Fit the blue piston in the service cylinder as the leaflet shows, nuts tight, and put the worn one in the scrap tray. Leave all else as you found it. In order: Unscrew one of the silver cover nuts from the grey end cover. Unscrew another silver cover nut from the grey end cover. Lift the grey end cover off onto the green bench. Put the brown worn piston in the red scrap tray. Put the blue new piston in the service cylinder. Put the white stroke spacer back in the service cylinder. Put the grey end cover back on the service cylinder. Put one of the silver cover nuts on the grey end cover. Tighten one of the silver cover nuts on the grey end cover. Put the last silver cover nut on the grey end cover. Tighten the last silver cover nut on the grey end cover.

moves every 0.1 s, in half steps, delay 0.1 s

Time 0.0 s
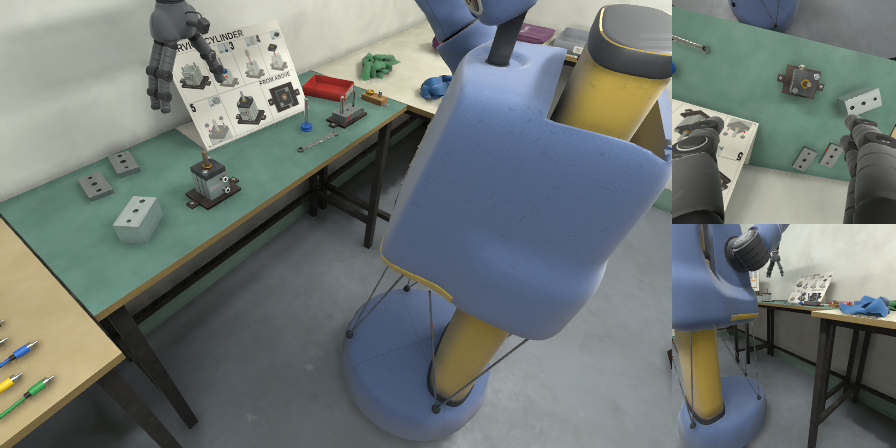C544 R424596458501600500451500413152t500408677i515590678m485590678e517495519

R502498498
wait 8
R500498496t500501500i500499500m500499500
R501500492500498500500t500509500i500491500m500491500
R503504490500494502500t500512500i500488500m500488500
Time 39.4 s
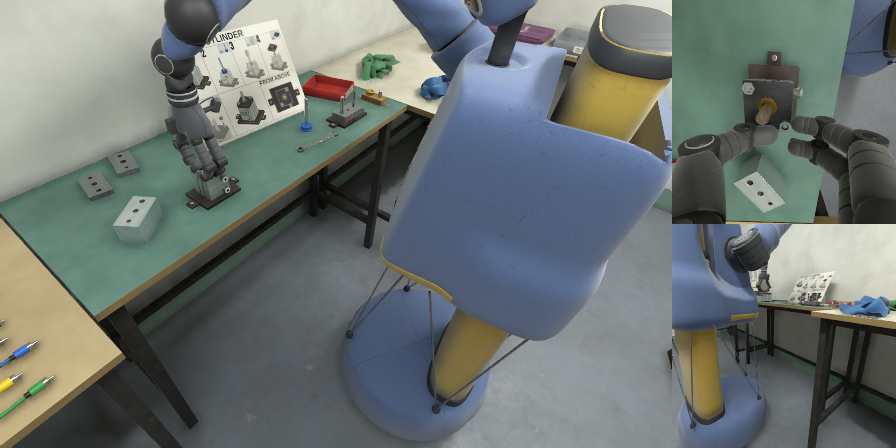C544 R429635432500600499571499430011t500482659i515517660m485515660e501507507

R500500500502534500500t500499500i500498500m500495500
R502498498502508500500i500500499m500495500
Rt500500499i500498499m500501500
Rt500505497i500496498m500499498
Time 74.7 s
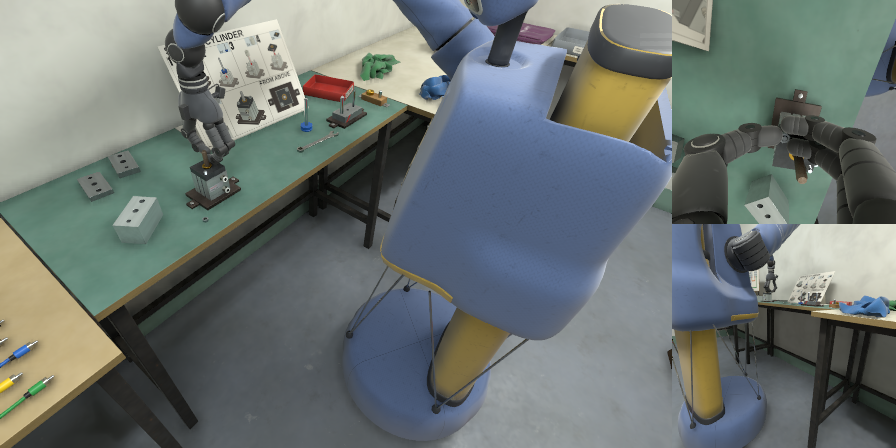C544 R429636450500600500586500448001t500487658i515505657m485515661e504509522

R500500498500458500500t500511493i500496498m500487493e504486485
R496500498500422500500
R496500496502404502500t500512493m500486493
R496500496502400502500e514472462
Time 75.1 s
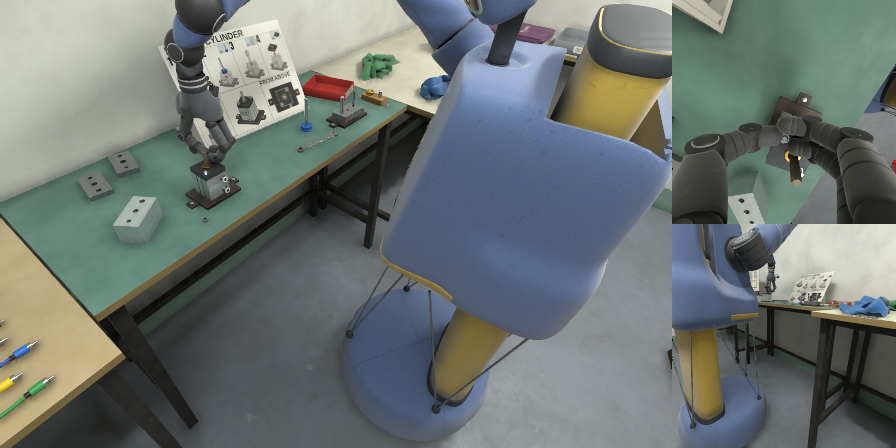C544 R428636450500600500597500476000t500487658i515502655m485515661e505506519

R496500496502402500500
R496500496502400500500e512472459
R497500494500402500500
R497500494500404500500
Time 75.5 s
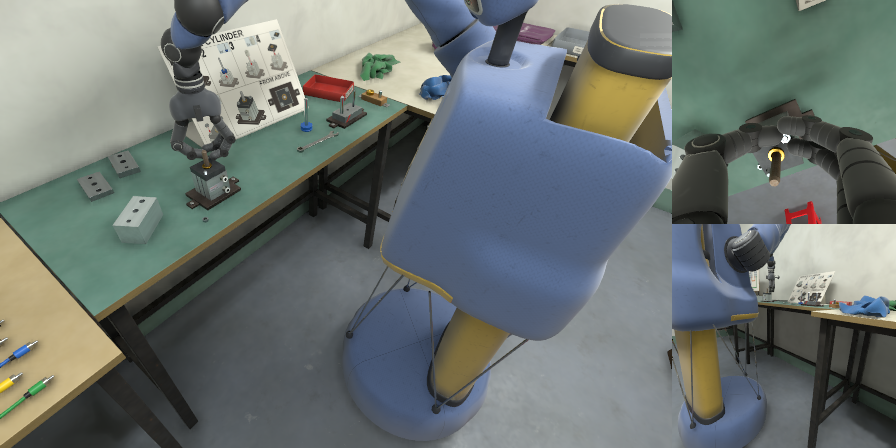C544 R427636450500600500587500550000t500487659i515502655m485515661e509499510

R498500496500402502500e515474452
R500500496502408502500t500508495i500499500m500489495
R500500498502440502500t500503498m500496498
R500498500500482500500t500499500i500501500m500501500
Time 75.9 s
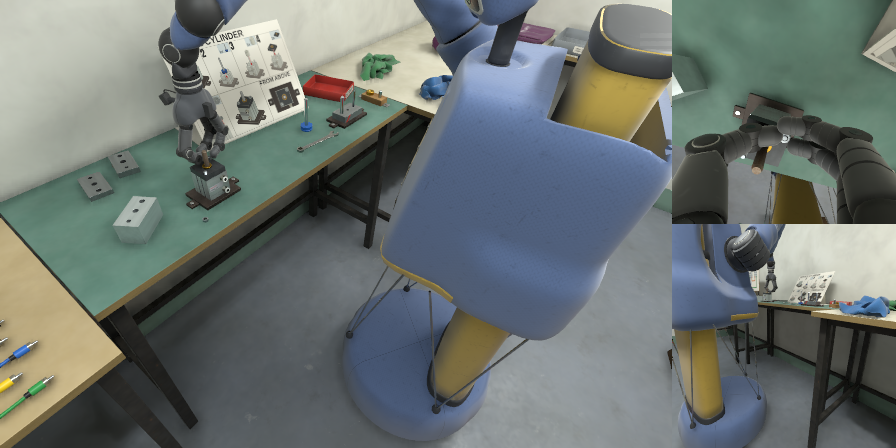C544 R426636448500600500531500595000t500487659i515502655m485515661e512493500

R500498504498536500500t500498500i500503500m500502500
R503498506498580502500t500496500i500504500m500504500
R506498503500596502500t500495500i500505500m500505500
R506498501500598500500i500510502m500503499e482528540
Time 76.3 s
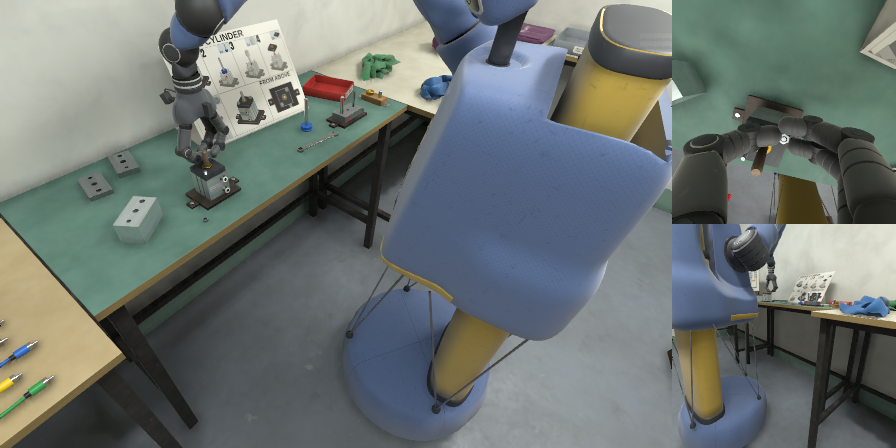C544 R426636449500600500550500586003t500485659i515504656m485516661e511495504

R506498499500598500500i500510503m500500499
R506498499500598500500i500508504
R508498499500598498500i500505503m500498500e482532534
R508500497500600498500t500506500i500498502m500495500e481532530
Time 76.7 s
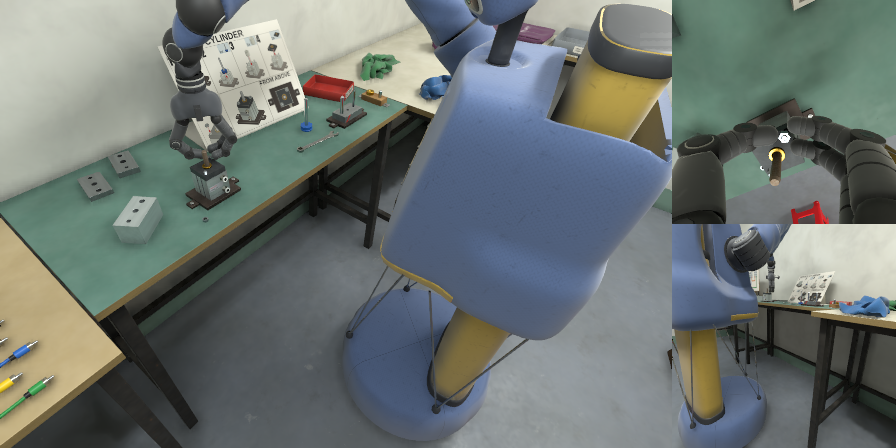C544 R427636450499600500596501528012t500481659i515514658m485519660e508501514

R508500495500598500500i500496501m500495500e481534530
R506502495500590500500i500495500m500494500e481534528
R504500498500556500500t500499500i500495500m500494500
Rt500499499i500495500m500499499
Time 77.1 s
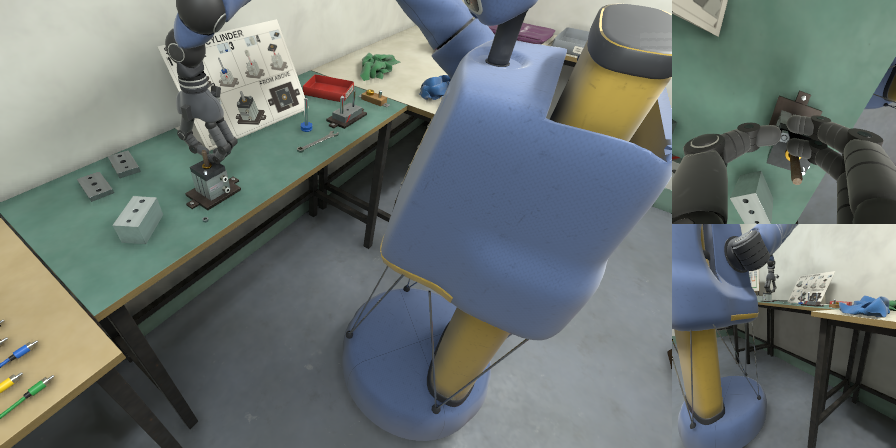C544 R429637450500600500590500456005t500485659i515512660m485514661e505508521

R502500498502502500500t500504497i500498498m500496497
Rt500509495i500496496m500493495
R500498498500492500500
R498498498500458500500t500505497i500500499m500494497
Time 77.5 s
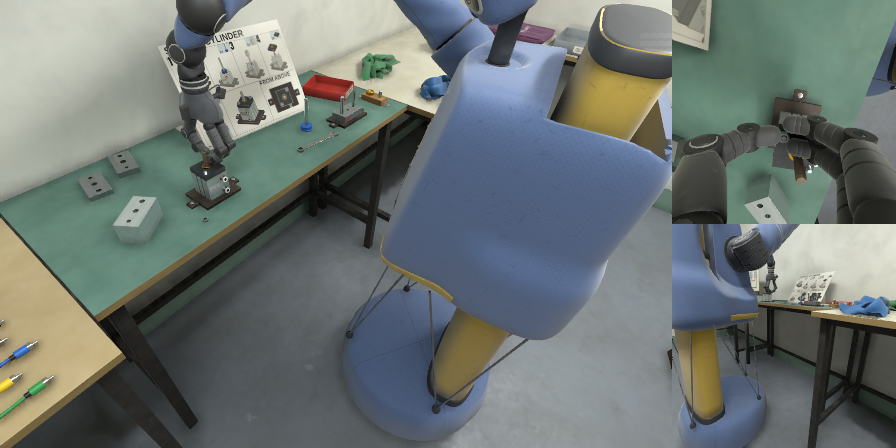C544 R429637450500600500586500448003t500485658i515507658m485514661e504508522

R498498498502422500500i500501501
R496498498502404500500t500505497i500501501e512472462
R496498498502402500500t500506496i500499500m500493496
R496498496500402500500t500507496i500498499m500491496
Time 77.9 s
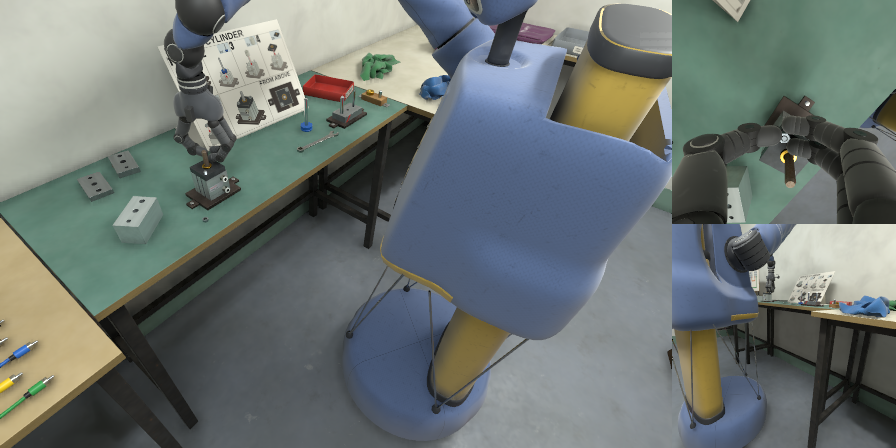C544 R428637450500600500600500495002t500486658i515507658m485514661e506504517

R496498496500402500500t500509495i500497499m500491495e512472462
R496498496500402502500t500510494i500497498m500490494
R495498494502404502500t500511493i500497498m500489494
R497498494502402500500m500488494
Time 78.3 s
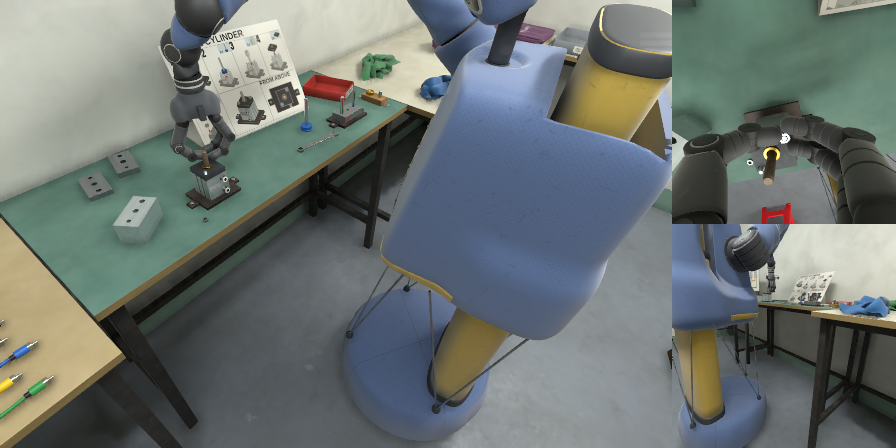C544 R427637449500600500576500565001t500486658i515504657m485515661e509497508

R498496496500408500500t500509495i500498499m500490495e515478456
R500496498500442502500t500503498i500500501m500496498
R500496500500484502500t500499500i500502501m500501500
R500496504498536500500t500497500i500504501m500502500
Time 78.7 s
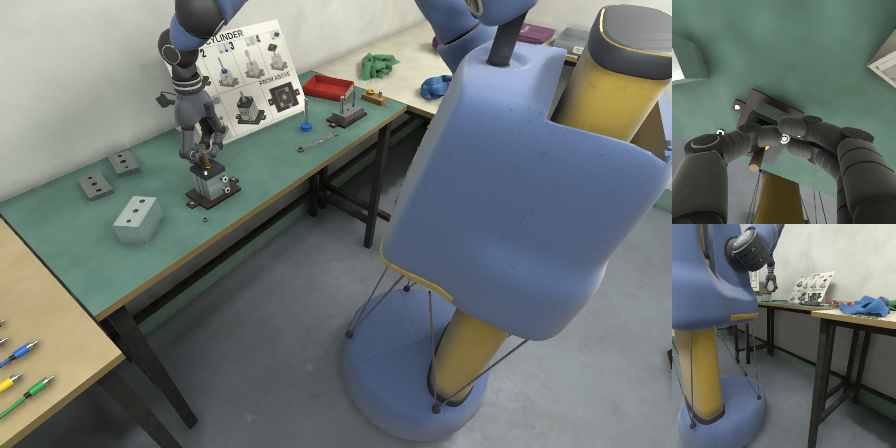C544 R426637448500600501524499597000t500487659i515502655m485515661e512492499

R503496506498580500500t500496500i500505501m500504500
R506498503500596500500t500495500i500507501m500505500
R506498501500598500500t500497500i500509502m500501500e482528538
R508498499500598500500i500508502m500499499
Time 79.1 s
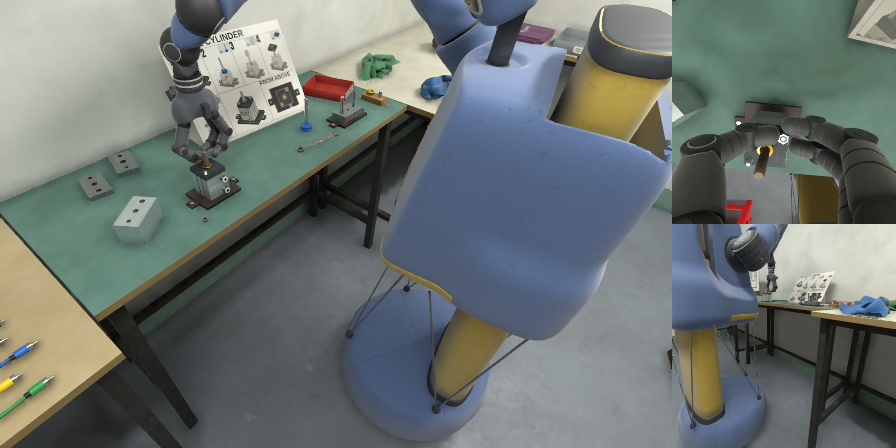C544 R426636450500600500566500575008t500483659i515508657m485518661e510497507

R508498499500598500500i500506502
R506500499500600500500i500504502e480534534
R506500497500600500500t500506500i500498502m500496500
R508500495500598500500i500496501m500495500
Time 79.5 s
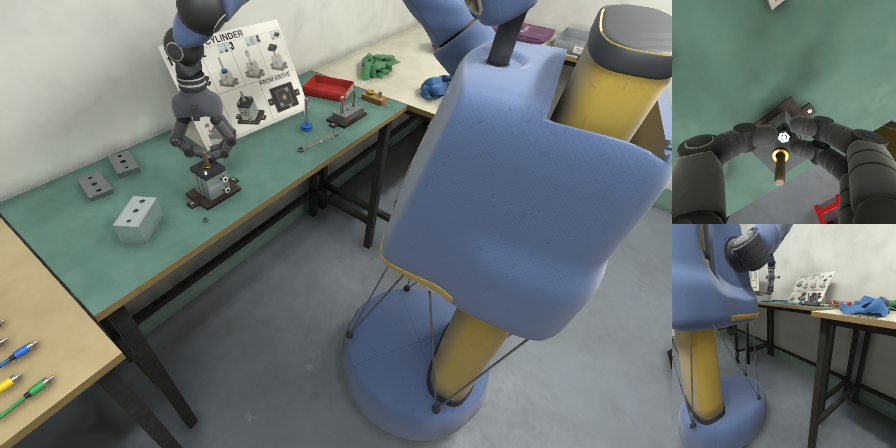C544 R428636450500600500600500509013t500481659i515516659m485517660e507503516

R508502495500590498500i500495500m500495500e481532524
R504500496500556498500t500499500i500495500m500498500
Ri500495500m500500499
R502498498502502500500t500500499i500500499m500499499
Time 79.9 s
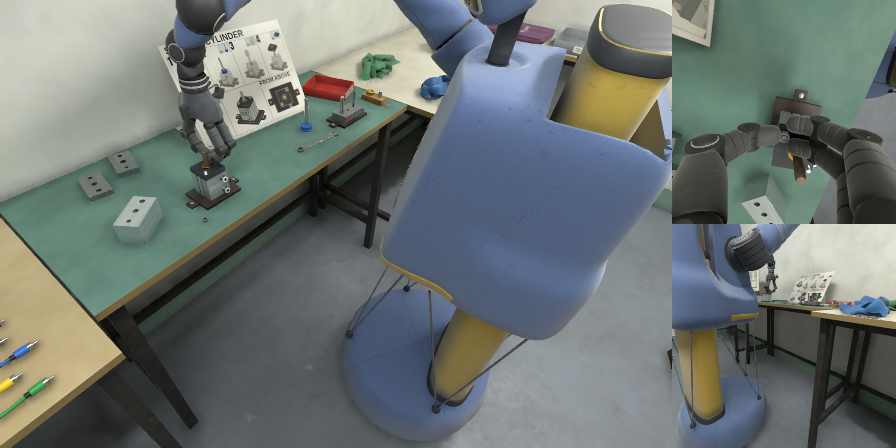C544 R429636450500600500586500449005t500485659i515511660m485514661e504508522

Rt500505497i500498498m500495497
R500498498500492500500t500509495i500495496m500492496
R498498498500458500500i500495497
R496498498500422500500t500505497i500499499m500494497
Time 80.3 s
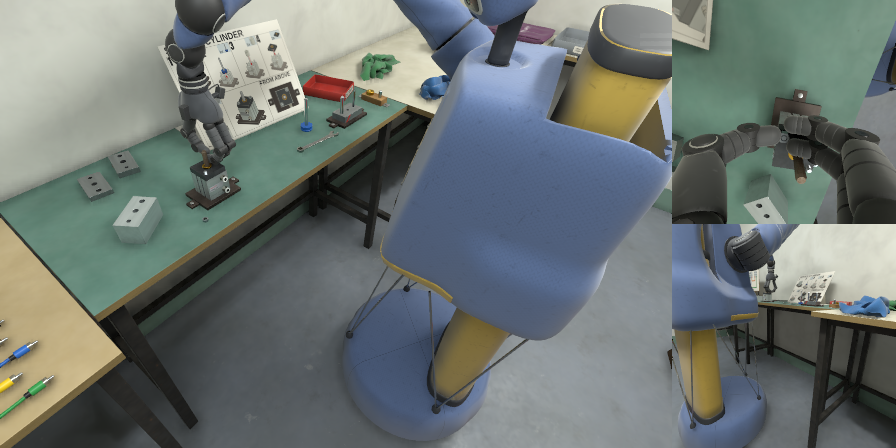C544 R429636450500600500587500450004t500485658i515508658m485514660e504508521

R496498498502406500500t500505497i500501501m500493497e512472466
R496498498502402500500t500506496i500501500m500492496
R496498498500402500500t500508496i500499500m500491496
R496498498500402502500t500509495i500498499m500490495e514472464
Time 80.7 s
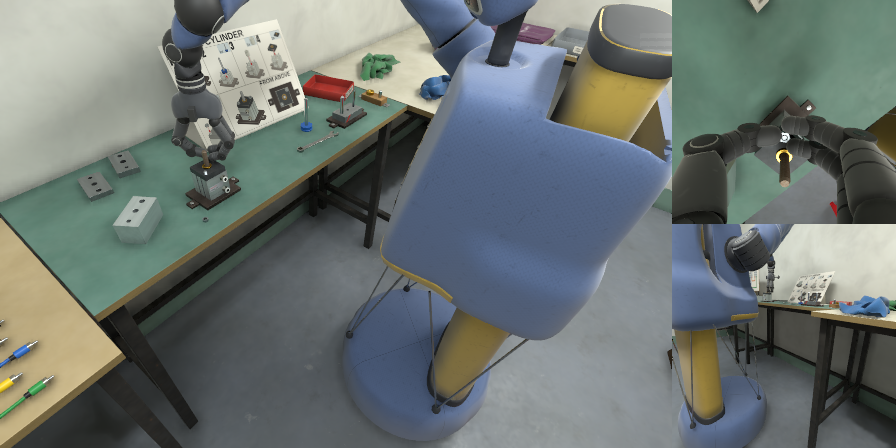C544 R428636450501600500599499515002t500486658i515506657m485514661e507502515

R496498496500404502500t500510494i500497498
R496498496500402502500t500511493i500497498m500488494
R496498496500404500500e513476454
R496498496502410500500t500509495i500498500m500490495
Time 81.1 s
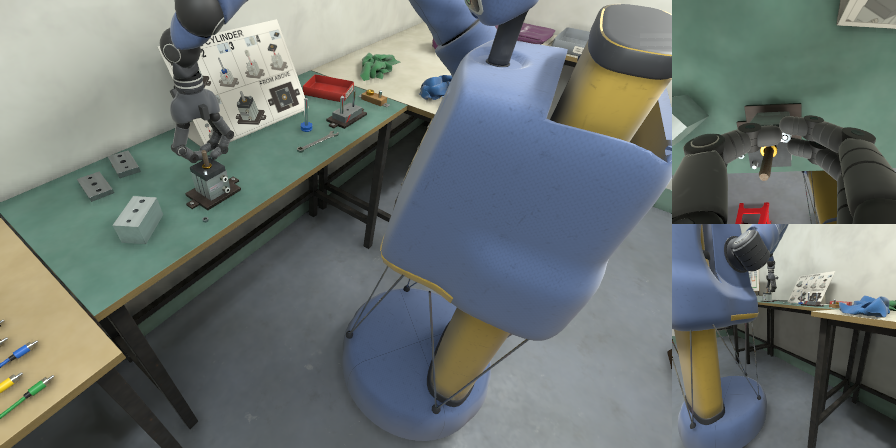C544 R427636449500600500562500578001t500486659i515504656m485515661e510496506

R498498498502440502500t500503498i500500501m500496498
R498498502500484502500t500499500i500502501m500501500
R498496504498536500500t500498500i500504500m500502500
R501496506498580500500t500497500i500505500m500504500
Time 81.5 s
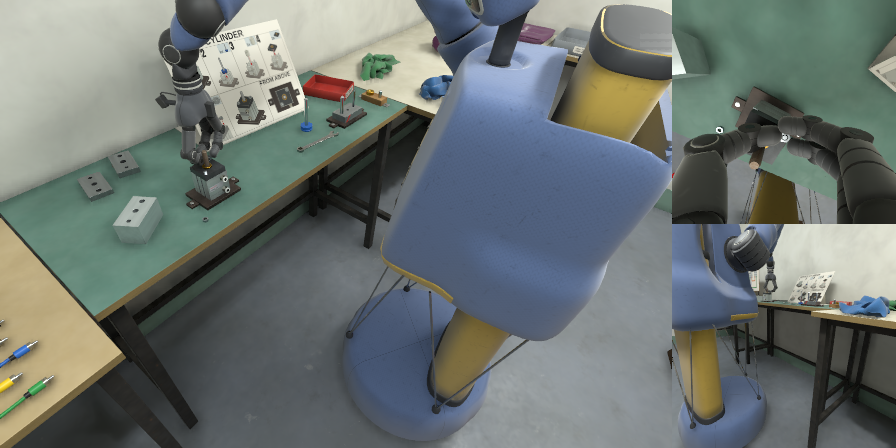C544 R426636448500600501523499597001t500486659i515503656m485515661e512493499

R504498504500596500500t500496500i500509501m500504500e483528546
R508498501500600502500i500509503m500501500
R508498499500598500500i500508503m500499499
R508498501500598500500i500505503e482530536
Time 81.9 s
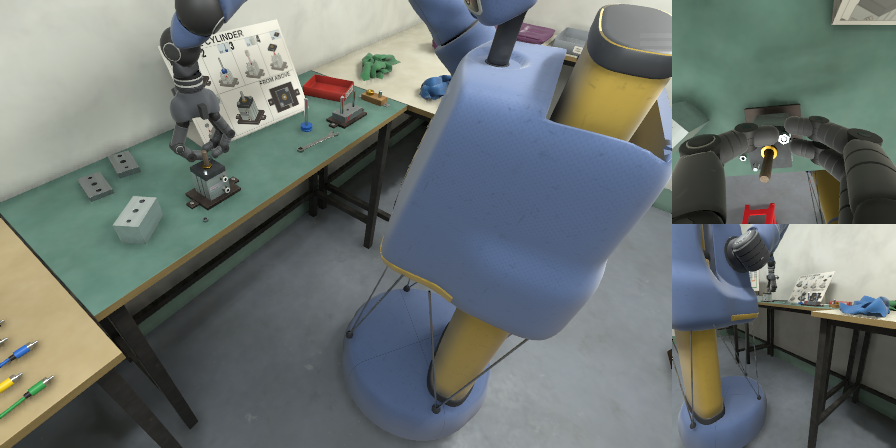C544 R427636450500600500579500561010t500482659i515511657m485518661e510498510

R506500499500598500500e483528528
R508500495500598500500t500506500i500497501m500496500
R506500495500598500500m500495500
R506500497500590498500i500495500m500495500e481534524
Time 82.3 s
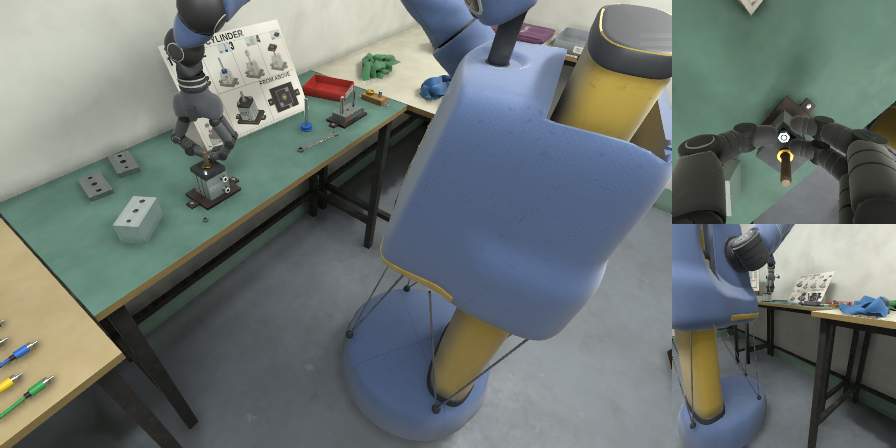C544 R428636450499600500599501490011t500482659i515515660m485517660e506505518

R504500498500556498500t500504500i500495500m500495500
R504500496502518500500t500499499i500495500m500499499
R502500496t500500499i500499500m500498499
Rt500504497i500498498m500495497
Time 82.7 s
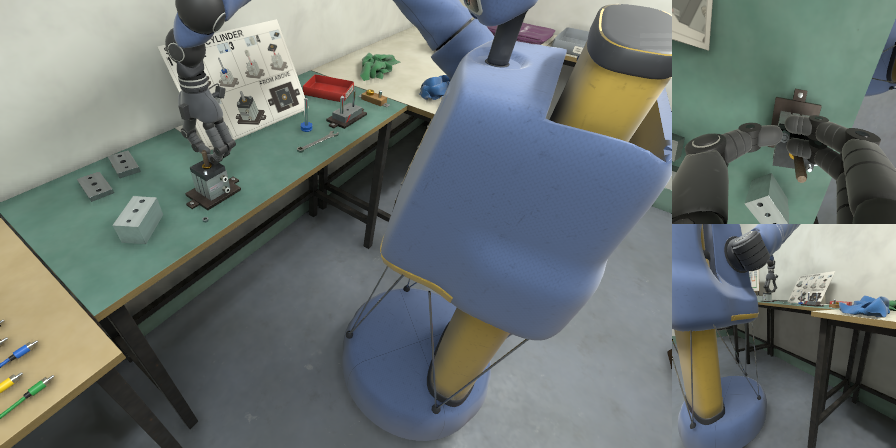C544 R429636450500600500586500448003t500486659i515509660m485514661e504509522

R500500498500492500500t500508496i500496497m500493497
R498498498500458500500t500510495i500495497m500491496
R498498498500422500500t500510494i500496497m500491495
R496498498502406500500t500511493i500497498m500489494e510472467
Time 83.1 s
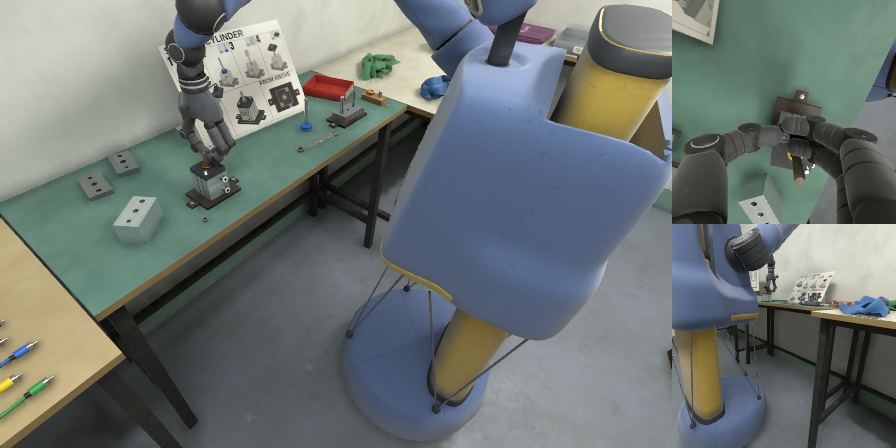C544 R429636450500600500592500461001t500486659i515506657m485514661e505508521

R496498496502402500500i500497499
R496498496502402500500t500512493i500497499m500487494e514470460
R498498496500402500500
R498498496500402500500
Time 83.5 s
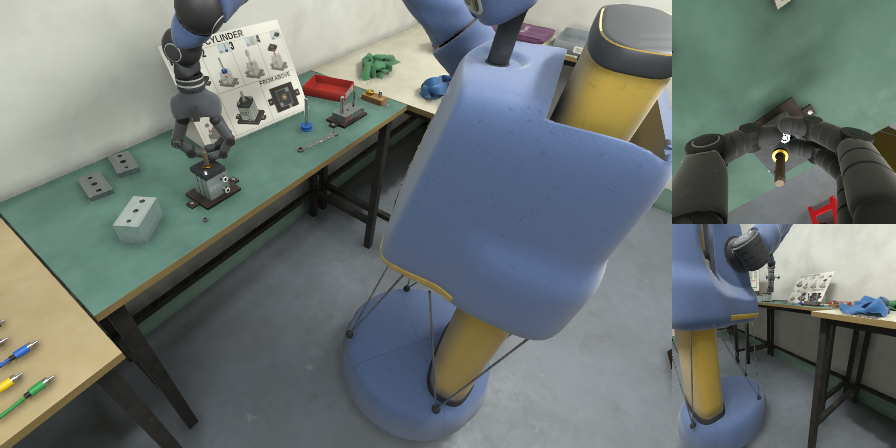C544 R427636450500600500595500533000t500487659i515502656m485515661e508501513

R498498496500402502500e513472456
R497498494500402502500
R498498496500408502500t500509495i500499500m500489495
R500498498500440502500t500503498m500496498
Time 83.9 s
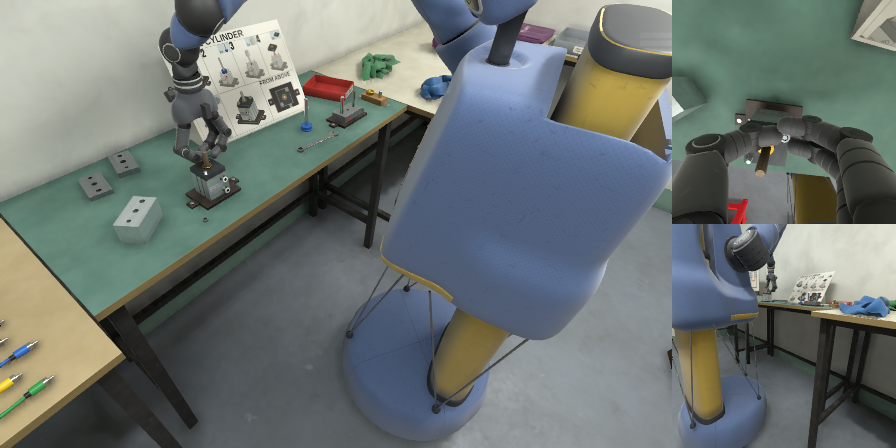C544 R426636449500600500547500588000t500487659i515502655m485515661e511494503

R500498500500482500500t500499500i500501500m500501500
R500498504500534500500t500498500i500502500m500502500
R503498506500578500500t500497500i500504500m500504500e486522536
R505498506500598500500t500496500i500505500m500505500
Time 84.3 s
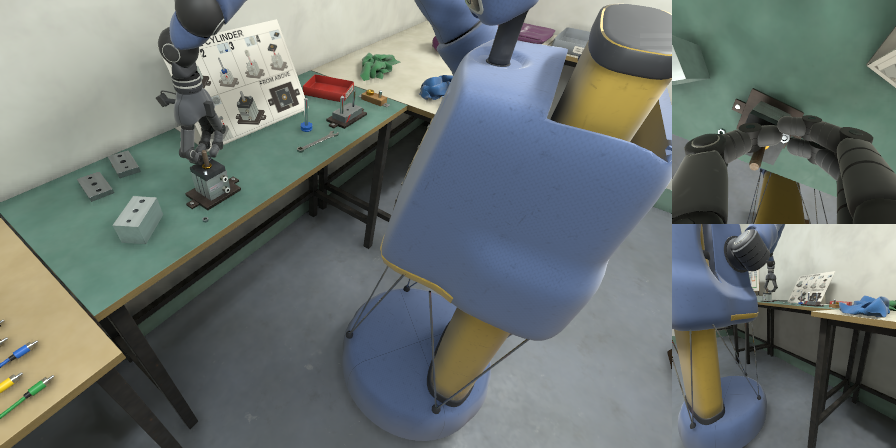C544 R426636449500600500533500594000t500486659i515502656m485515661e512494502

R506498501500600500500t500495499i500510502m500503499
R508498499500598500500t500497499i500510503m500500499e482530540
R508498499500598500500i500509503m500498499e484530536
R506498499500598500500i500505503e482532534
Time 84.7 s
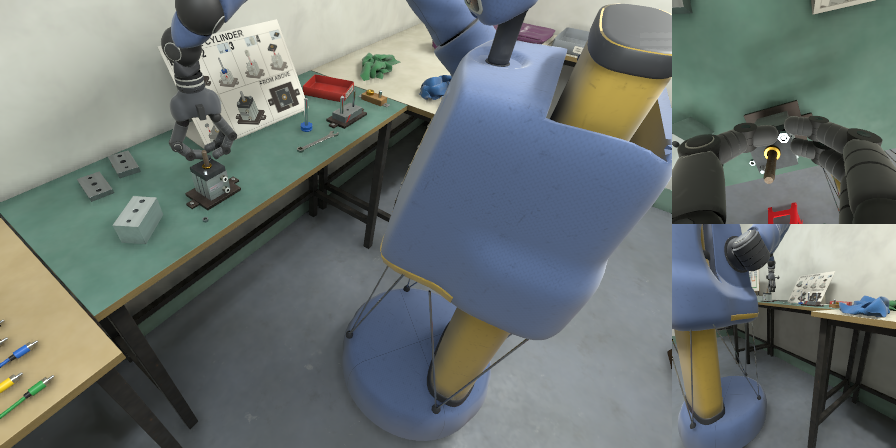C544 R427636450500600500589500546012t500481659i515511657m485519661e509500512

R508500497500600500500t500506500i500498502m500495499
R506500495500600500500m500494499
R506502495500590500500i500495500m500495500e480534522
R504502496502556498500t500499500i500495500m500495500
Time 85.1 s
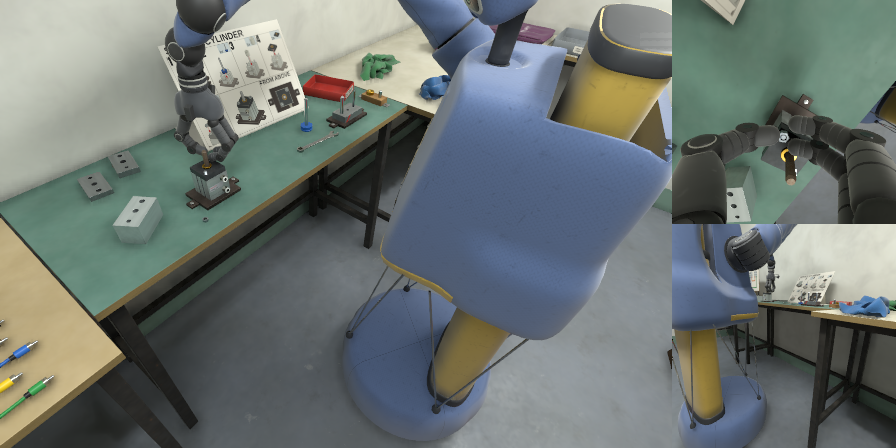C544 R428636450500600500596500472007t500485659i515514660m485515660e505507521

R504498498502520498500i500495500m500500499
R502498498500502500500t500501499i500499500m500498499
Rt500506497i500497498m500495497
R500498498500492500500t500510495i500495496m500492496
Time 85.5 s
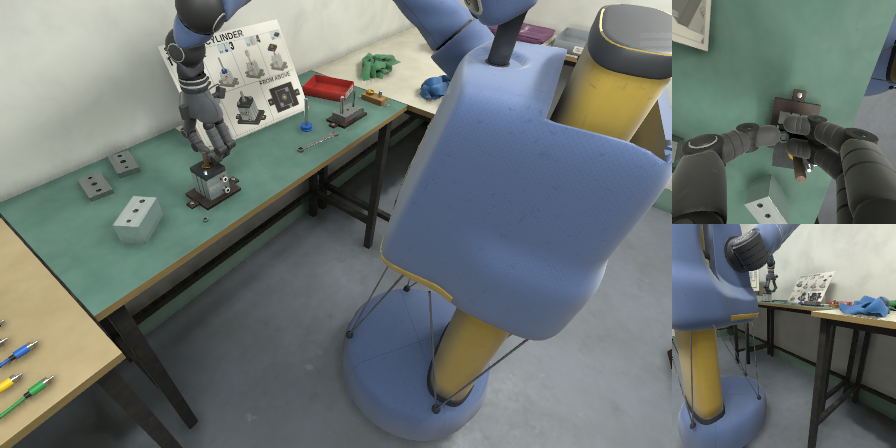C544 R429636450500600500586500448004t500484659i515509660m485513660e504509522

R498498498500458500500t500510494i500494496m500491495
R496498498502422500500t500506496i500499499m500493497
R496498498502406500500t500505497i500502501m500494497e512470464
R496498496500402500500t500506496i500502500m500493496
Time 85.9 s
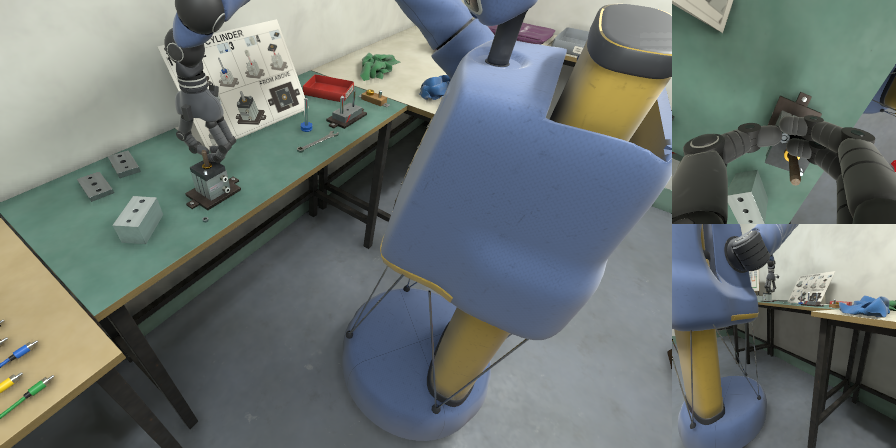C544 R428636450500600500597500477001t500486659i515504657m485514660e505506519

R496498496500402502500t500507496i500500499m500492496
R496498496500402502500t500508495i500498499m500491496e514472460
R496498496502404500500t500509494i500497499m500490495
R495498494502404500500t500510493i500497499m500489494
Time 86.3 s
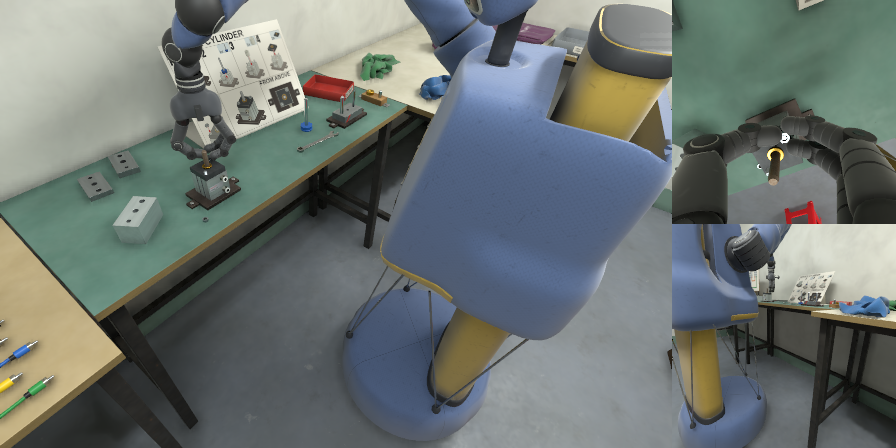C544 R427636450500600500587500550001t500486658i515505656m485514660e509499511

R497498494500404502500
R497498494500410502500t500509495i500498499m500490495e514476460
R498498496500440500500t500503499i500501500m500496499
R500496498500482500500t500499500m500501500
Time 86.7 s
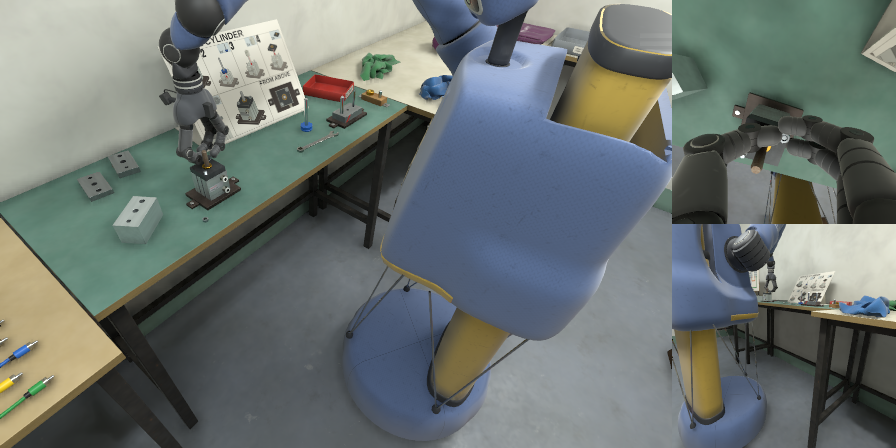C544 R426636449500600500531500595000t500486658i515502656m485514660e512493501

R500496502500536502500t500498500i500504501m500502500
R502498504498580502500t500496500i500505501m500504500
R505498506498596500500t500496500i500507501m500504500e483530546
R506498503500600500500i500509502m500501500
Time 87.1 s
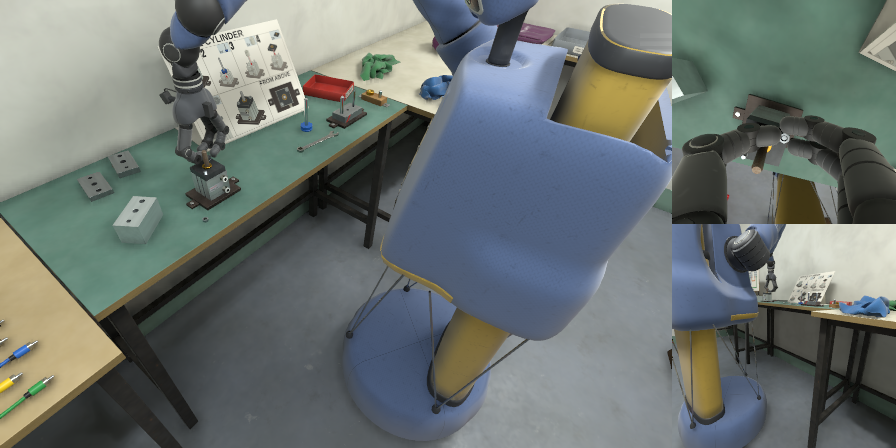C544 R426636449500600500550500587004t500485659i515506656m485516661e511495505

R508498499500600500500i500508503
R508498499500600500500i500506503e480532538
R506498499500598498500i500504502e481530530
R506500497500598498500t500505500i500497501m500495499
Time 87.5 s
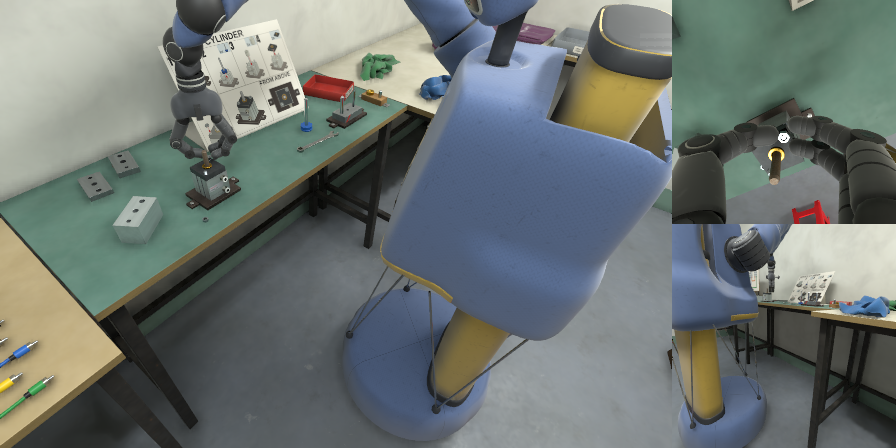C544 R428636450500600500596500527012t500482658i515515659m485517661e508501514

R506500495500598500500t500506500
R508502495500590500500i500495500m500495500e482532524
R506500495502554500500t500499500i500495500m500501500e489518509
Ri500495500m500501500
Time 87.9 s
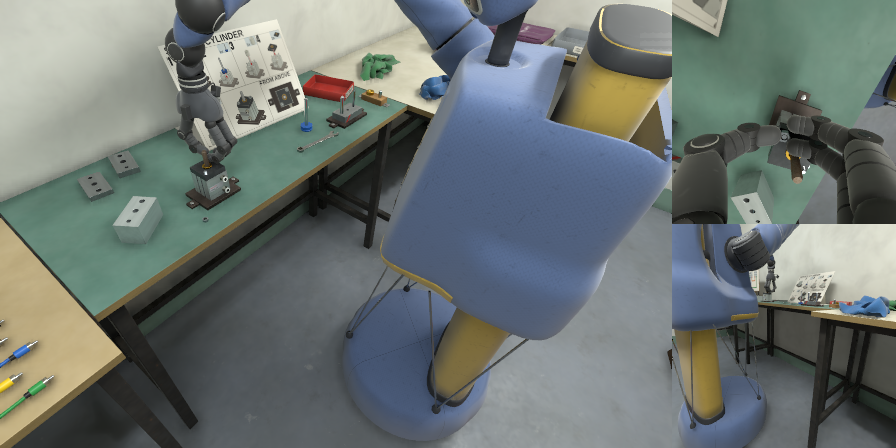C544 R429636450500600499589500455005t500485659i515512660m485514660e504508522

R502498496500502500500t500502498i500499499m500498498
Rt500507496i500497497m500494497
Rt500511494i500495496m500490496
R502498498500492500500m500491496
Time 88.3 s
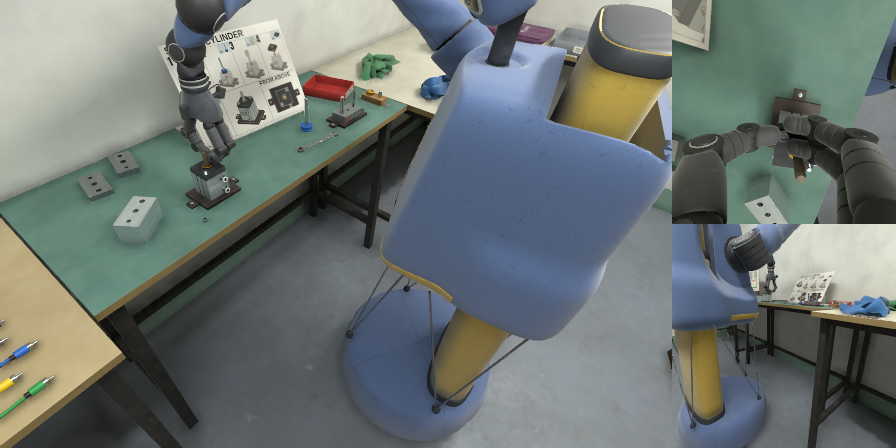C544 R429636450500600500586500448004t500485659i515508659m485514660e504509522

R500498498502458500500t500509495i500498499m500492497
R498500500502422500500t500510493i500499499m500491495e509476471
R496500498500404500500t500511493i500498499m500490495
R496498498500400500500m500489494
